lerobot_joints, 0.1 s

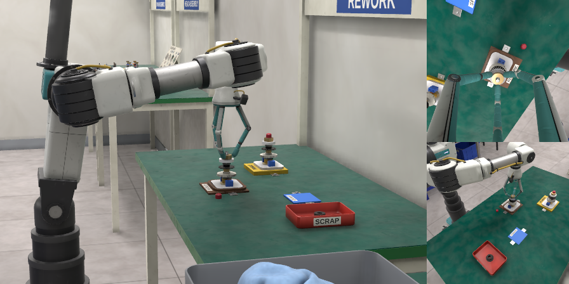R joints 108 -1 -94 73 -79 89 82, 511 186 105, 0 0 -100, -99 15 0, 30, tips 0 -22 198, 18 11 199, -19 10 199. Torso joints 248. Camera -47 -1779 533, 25 95 -19, 97 -26 0
{"j1.pos": 107.5, "j2.pos": -0.7, "j3.pos": -94.1, "j4.pos": 73.1, "j5.pos": -79.4, "j6.pos": 88.8, "j7.pos": 82.1, "grip.pos": 17, "thumb_x.pos": 0.0, "thumb_y.pos": -21.5, "thumb_z.pos": 198.5, "index_x.pos": 18.3, "index_y.pos": 10.9, "index_z.pos": 199.0, "middle_x.pos": -18.7, "middle_y.pos": 10.0, "middle_z.pos": 199.4, "t1.pos": 248.0}

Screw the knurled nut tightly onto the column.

{"j1.pos": 107.5, "j2.pos": -0.7, "j3.pos": -94.1, "j4.pos": 73.1, "j5.pos": -79.4, "j6.pos": 88.8, "j7.pos": 82.1, "grip.pos": 20, "thumb_x.pos": 0.0, "thumb_y.pos": -23.2, "thumb_z.pos": 198.9, "index_x.pos": 20.2, "index_y.pos": 12.2, "index_z.pos": 199.0, "middle_x.pos": -20.9, "middle_y.pos": 11.6, "middle_z.pos": 199.4, "t1.pos": 248.0}
